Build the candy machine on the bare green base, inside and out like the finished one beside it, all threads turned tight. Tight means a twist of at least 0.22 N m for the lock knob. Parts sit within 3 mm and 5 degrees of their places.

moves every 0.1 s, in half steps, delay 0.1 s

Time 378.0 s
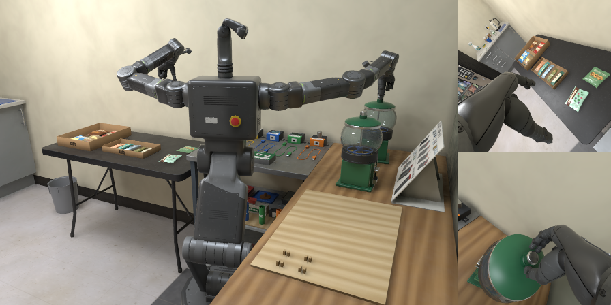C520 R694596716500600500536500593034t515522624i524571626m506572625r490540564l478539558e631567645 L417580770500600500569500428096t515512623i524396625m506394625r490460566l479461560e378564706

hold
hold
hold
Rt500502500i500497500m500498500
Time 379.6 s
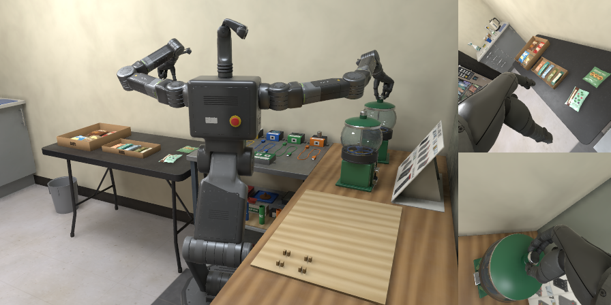C520 R694596716499600499597501524021t515527624i525563625m506563625r490540563l479539557e631568643 L417580770500600500569500428096t515512623i524396625m506394625r490460566l479461560e378564706

R496494496500606498500l500500498
R496494496500586498500r500500497l500501498
R496494496500550500500
Rr500501497l500501498
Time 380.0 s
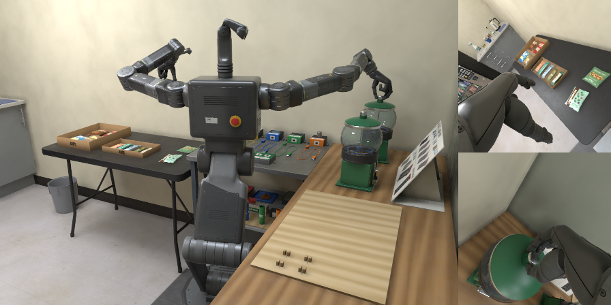C520 R694596716500600499592500460021t514527624i525562625m506563625r491540560l479540554e626564661 L417580770500600500569500428096t515512623i524396625m506394625r490460566l479461560e378564706

hold
hold
R496494498500500498500t504521494r499501498l500501498
R496494498
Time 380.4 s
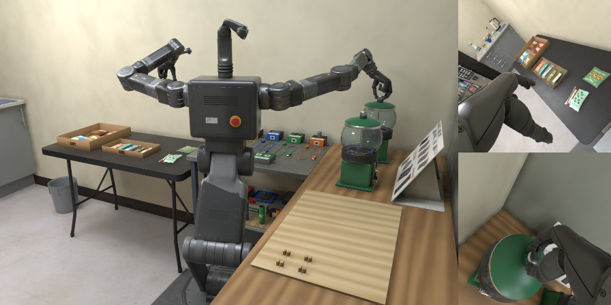C520 R694596716500600499590500457021t514527624i525562625m506563625r491541558l479541552e624563664 L417580770500600500569500428096t515512623i524396625m506394625r490460566l479461560e378564706

hold
Rr500502499
hold
R496494498500498500500t501512497i498493498m500494498r500501500
R496494498500496500500t500501500i500499500m500499500r500499500
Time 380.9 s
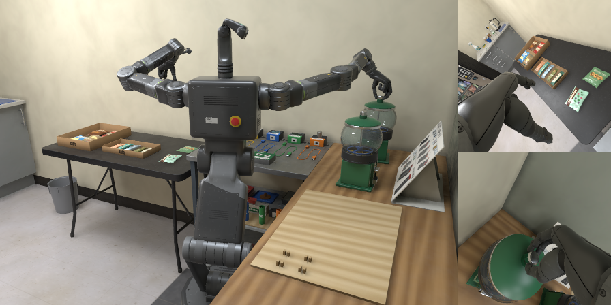C520 R694596716500600499590500457021t515527624i525562626m506563625r490543556l478542551e624564664 L417580770500600500569500428096t515512623i524396625m506394625r490460566l479461560e378564706

R496494498500484500500t500499500i500501500m500501500
R496496498500464500500t500499500i500501500m500501500r500499500
R498496498502440500500t500498499i500502499m500502499
R498498498502416502500t500497500i500502500m500502500
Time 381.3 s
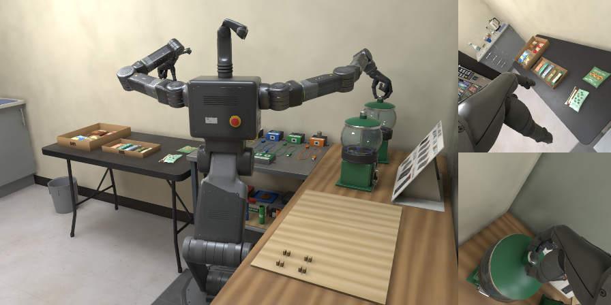C520 R694596716500600499596500471025t515525624i526565626m506565626r490542556l478542551e626564660 L417580770500600500569500428096t515512623i524396625m506394625r490460566l479461560e378564706

R498498498500400502500t500495500i499507499m500506499r500499503l500500502e526516407
R500498498500394500500t500497501i499506500m500506500l500499503
R500498500500392500500t500499500i499504500m500504500r500499507l501498506
R500498500502392500500t500501500i499501500
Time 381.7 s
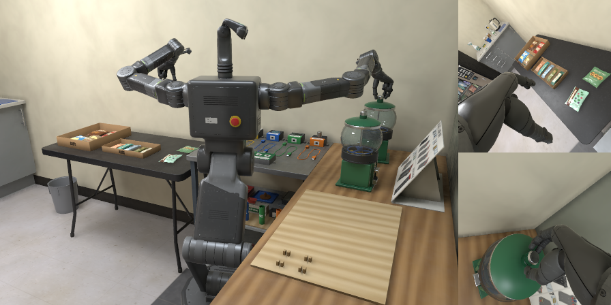C520 R694596716500600499593501537035t515521624i525571625m506571625r490541559l478541553e631567643 L417580770500600500569500428096t515512623i524396625m506394625r490460566l479461560e378564706

R498498500502396500500l500500503
R500496498502400500500r500500502l500500502
R498498500500412500500r500500502l500500502
R498498500502444500500r500500502
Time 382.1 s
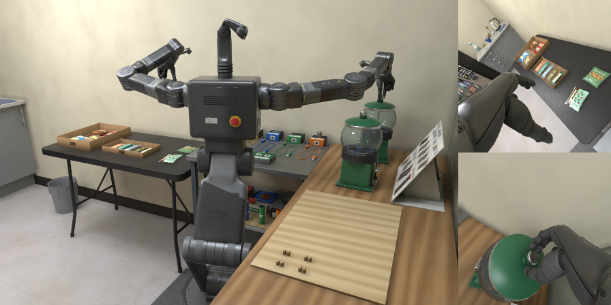C520 R694596716500600499548500588034t515522624i524571625m506572625r490540564l478540558e632569641 L417580770500600500569500428096t515512623i524396625m506394625r490460566l479461560e378564706

Rr500500502
Rl500499501
hold
hold
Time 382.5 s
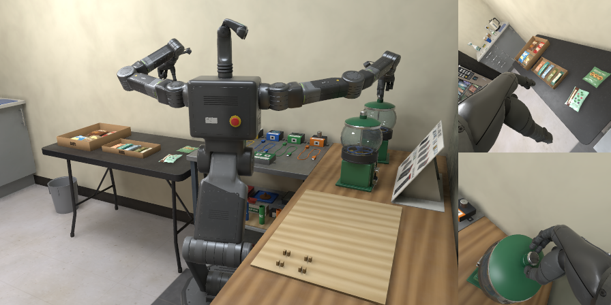C520 R694596716500600500532500595034t515522624i524571625m506572625r490540566l478539559e631568646 L417580770500600500569500428096t515512623i524396625m506394625r490460566l479461560e378564706

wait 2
Rt500501500i500499500m500498500
R498496500498502500500t500505500i500496500m500495500
R498496498498504500500
R498496498500508500500t500504500i500496500m500495500
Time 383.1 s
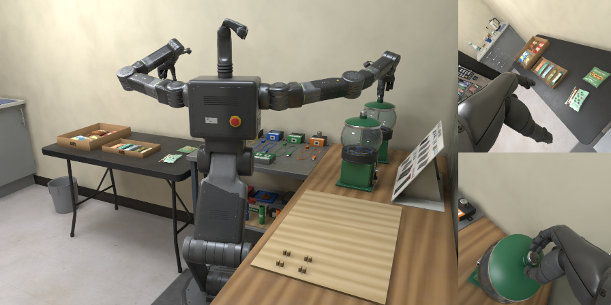C520 R694596716500600500533500594031t515523624i524570625m506570625r490540566l478539560e631568646 L417580770500600500569500428096t515512623i524396625m506394625r490460566l479461560e378564706

R498496498502516500500t500499500i500496500m500495500
R498498500500530500500i500496500m500495500e503500470
R498498500500554500500i500495500m500495500
R496498498500576500500t501501500i499500500m500499500
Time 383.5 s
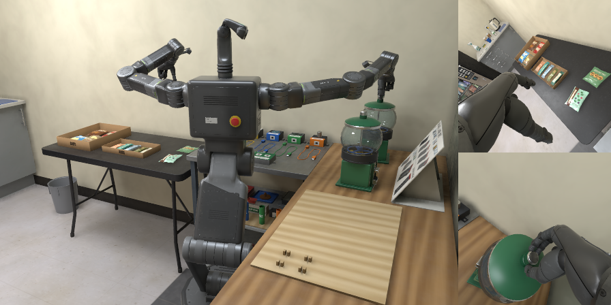C520 R694596716500600500543500590026t514524625i524565625m506564626r490540566l478539560e631568643 L417580770500600500569500428096t515512623i524396625m506394625r490460566l479461560e378564706

R496496496500594498500t501510498i499497499m500496498r500500499l501500499
R496496496500606498500t502519496i499493498m500492496r500500497l501500497
R496496498500612500500t502523493i499489496m500488494
R496496500502618500500r500500497l501500497
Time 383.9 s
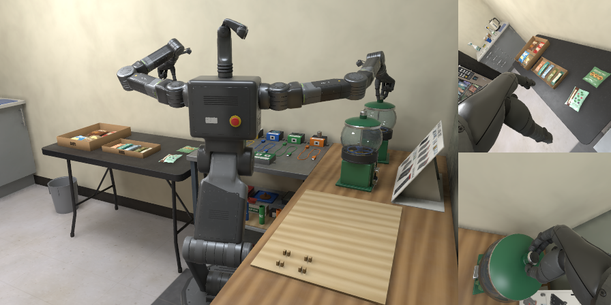C520 R694596716500600499586500551022t514526624i524564625m506564626r490540565l479539559e632568640 L417580770500600500569500428096t515512623i524396625m506394625r490460566l479461560e378564706

R496496500500616500500t503522493i498487496m499487495r500500497l501500497e475476595
R496494500500608498500r500500497
R496494500500588498500i498488497r500500497l500500498
R496494500500552500500t504523493m500488495r500500497l500500498
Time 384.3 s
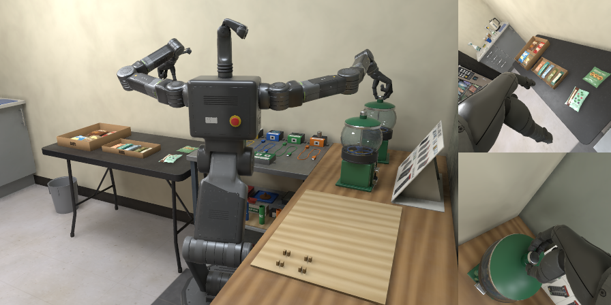C520 R694596716500600500598500478021t514527624i524563625m506563625r491540561l480539555e628565655 L417580770500600500569500428096t515512623i524396625m506394625r490460566l479461560e378564706

hold
hold
Rt506523493r499501498l500501499
hold
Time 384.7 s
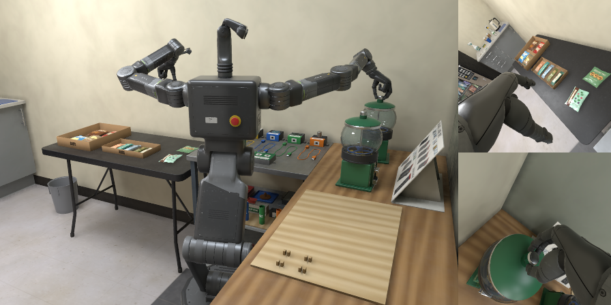C520 R694596716500600499590500456021t513526624i524563625m506563626r491540558l479539553e624563664 L417580770500600500569500428096t515512623i524396625m506394625r490460566l479461560e378564706

R496496500
Rr500501499l500501499
hold
Rt505522493i498489496m499489495
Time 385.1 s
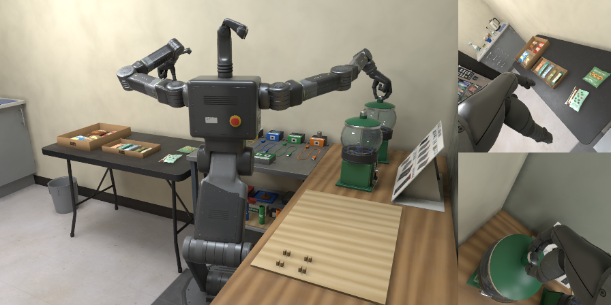C520 R694596716500600499590500457021t514526624i524563626m506563626r490541557l479540552e624563664 L417580770500600500569500428096t515512623i524396625m506394625r490460566l479461560e378564706

R496496500500498500500t502511498i499495499m500494498
R496496500500494500500t500499500i500501500m501500500r500499500l500499501
R496496500500480500500m500501500
R496496500500460500500t500498500i500501500m500502500
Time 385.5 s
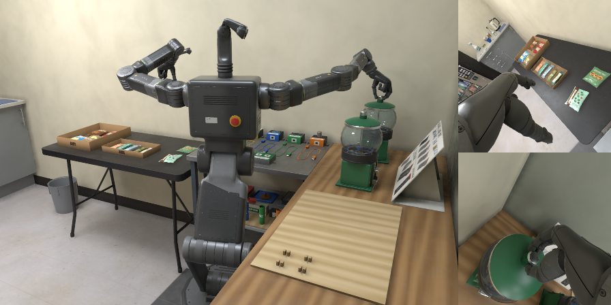C520 R694596716500600499591499459024t514525624i524565626m507564626r490540557l478540552e624564664 L417580770500600500569500428096t515512623i524396625m506394625r490460566l479461560e378564706

R498496500500436502500t500498500i500501500
R498498498500412502500t500497500i500503500m500502500
R498498498502398502500t500496500i500506500m500507499r500500503l500500503e525512405
R498498498502394500500t501498500m500507498r500499504l501499503
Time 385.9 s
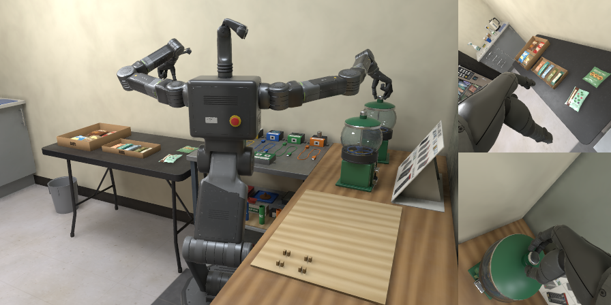C520 R694596716500600499600500505029t514523624i524567626m507567626r490540557l478540552e629566651 L417580770500600500569500428096t515512623i524396625m506394625r490460566l479461560e378564706

R500496498502394500500t501500500i499503499m500504499r500500506l501499503
R500498498500394500500l501500504
R500498498500396502500r500500503
R500498498500402500500m500499500r500500502l500500503
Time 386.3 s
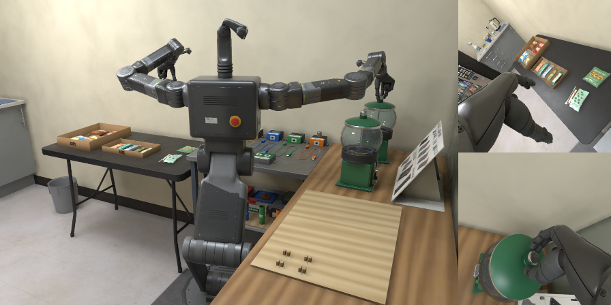C520 R694596716500600499572501570034t515522624i524571625m507572625r490540563l479539557e632568639 L417580770500600500569500428096t515512623i524396625m506394625r490460566l479461560e378564706

R498498500502416500500r500500502
R498498500502450500500
Rr500501501l500500501
R498496498500496498500
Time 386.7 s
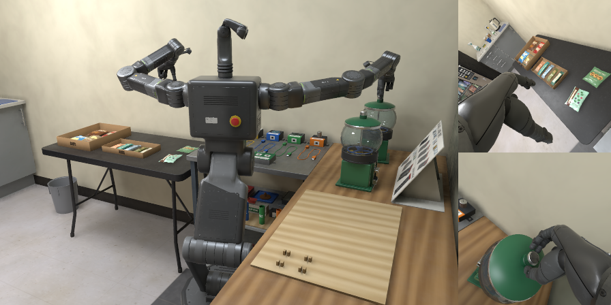C520 R694596716500600500533500594034t515522624i524571625m507572625r490540565l479539559e631567646 L417580770500600500569500428096t515512623i524396625m506394625r490460566l479461560e378564706

hold
Rr500500501
hold
Ri500501500
R498498498500502500500t500505500i500496500m500495500
hold
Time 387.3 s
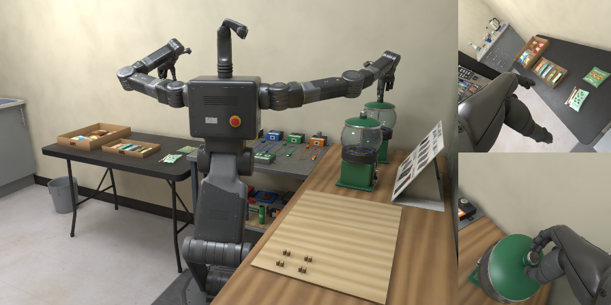C520 R694596716500600500532500595034t515522624i524572625m507572625r490540566l478539560e631567646 L417580770500600500569500428096t515512623i524396625m506394625r490460566l479461560e378564706

R498498498500504500500t500505500m500495500
R498496500500506500500t500499500i500496500m500495500
R498498500500512500500m500495500
R498498500500524500500i500496500m499500500
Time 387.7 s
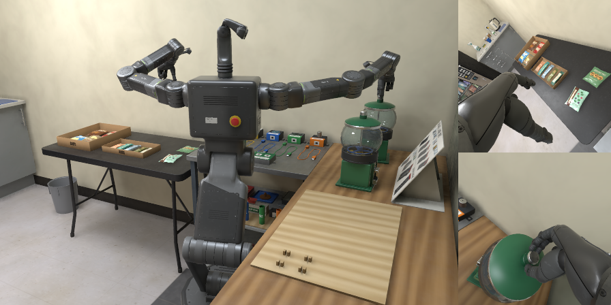C520 R694596716500600500534500594026t515525625i524567625m507566625r490540566l478539560e631568645 L417580770500600500569500428096t515512623i524396625m506394625r490460566l479461560e378564706

R498498498500544500500i500496501m500501500
R498496496500568500500i500496500
R498496496500588500500t501506499i500499499m500497499r500500499
R498496496500600500500t501514497i499496498m500493498r500500497l501501498e500492502
